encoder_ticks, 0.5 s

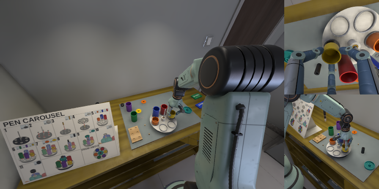R joints 27 17 109 4 47 -78, 397 -206 106, 1 0 -100, 67 74 0, 43, tips 0 -30 146, 25 14 146, -26 15 146. Torso joints 293. Base. Camera 51 178 649, 72 -30 -62, -38 -93 0
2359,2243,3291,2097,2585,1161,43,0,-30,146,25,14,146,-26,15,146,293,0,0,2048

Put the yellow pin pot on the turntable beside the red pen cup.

2355,2254,3293,2091,2575,1169,28,0,-21,143,12,7,141,-13,7,141,293,0,0,2048
